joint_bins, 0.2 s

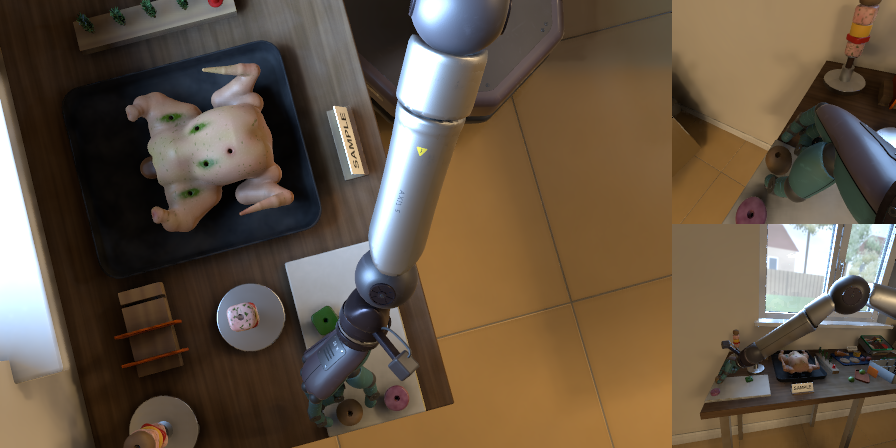R joints -33 79 -2 50 -85 10 148, 742 411 41, 22 57 -79, 93 -36 0, 31, tips 15 15 125, 15 78 125, 6 44 74, -10 40 66, -21 39 60. Torso joints 788. Camera 667 311 1333, -7 -7 -99, -69 72 0

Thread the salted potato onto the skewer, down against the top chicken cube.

127 131 126 125 128 128 130 83 128 128 128 128 128 128 128 128 128 128 128 128 128 128 128 128
